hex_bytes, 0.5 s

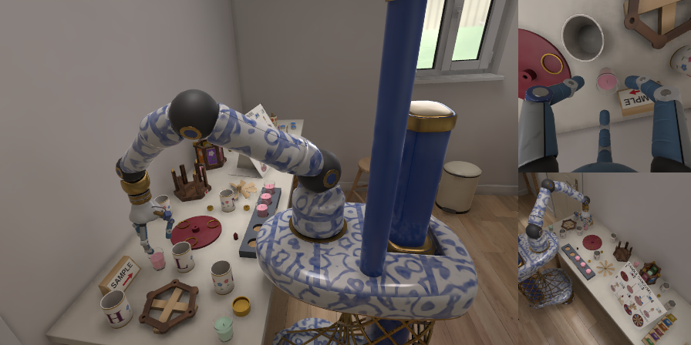R -372 562 685, 1 100 -2, -84 0 -55, 69, tips 0 -42 147, 37 21 147, -37 21 147. Base. Camera 1491, -4 46 89, 100 8 0

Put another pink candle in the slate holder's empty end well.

7FC85B8C18088157CA832800800800800800800800800800800800800
